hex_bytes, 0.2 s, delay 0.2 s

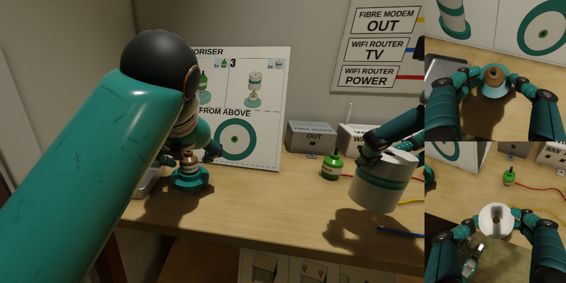R 239 133 245, -9 87 48, 98 0 18, 49, tips 0 -33 145, 12 32 146, -12 35 147. L -46 197 358, 1 76 65, 100 2 -4, 50, tips 0 34 146, 12 -33 147, -12 -33 147. Head 20 24. Camera 258, 0 41 91, 100 0 0

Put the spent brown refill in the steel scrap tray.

800800800800800800BA080080080080080080080080080080580880580A7E37F999E800800800800800800800800800800800
